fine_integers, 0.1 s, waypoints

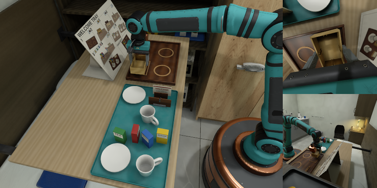R 794 -126 80, 0 1 -100, 100 8 0, 74. Camera 544 644 727, 20 -64 -74, -96 -27 -4
79385,-12628,8020,-21310,-23028,-57,7423

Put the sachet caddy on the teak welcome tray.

79489,-16759,5620,-21477,-22938,17,6853
